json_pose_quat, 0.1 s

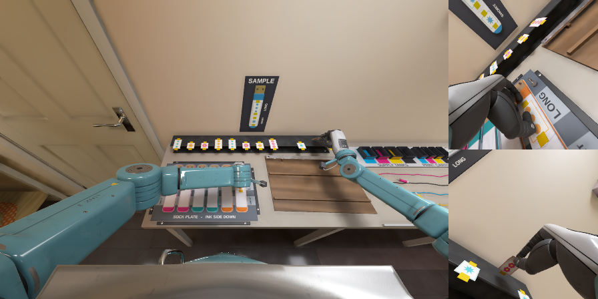R 604 -458 129, 77 -1 -64, 64 -13 76, 0, tips 15 38 124, 17 50 125, 6 44 66. L 450 -66 7, -5 0 -100, -100 0 5, 16, tips 17 -25 107, 17 -69 108, 6 -43 74. Base. Head 0 50. Camera 111 0 627, 64 0 -77, 0 -100 0
{"right": {"position": [0.604, -0.458, 0.129], "rotation": [0.283, 0.681, 0.598, 0.314], "gripper": 0.000, "thumb": [0.015, 0.038, 0.124], "index": [0.017, 0.050, 0.125], "middle": [0.006, 0.044, 0.066]}, "left": {"position": [0.450, -0.066, 0.007], "rotation": [0.018, 0.708, -0.706, -0.015], "gripper": 0.016, "thumb": [0.017, -0.025, 0.107], "index": [0.017, -0.069, 0.108], "middle": [0.006, -0.043, 0.074]}, "base": [0.000, 0.000, 0.000], "head": [0.001, 0.872]}

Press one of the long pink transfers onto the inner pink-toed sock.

{"right": {"thumb": [0.016, 0.042, 0.123], "index": [0.017, 0.049, 0.124]}, "left": {"position": [0.447, -0.065, 0.004], "rotation": [0.019, 0.708, -0.706, -0.018], "thumb": [0.017, -0.025, 0.106], "index": [0.016, -0.069, 0.109]}, "head": [0.000, 0.871]}
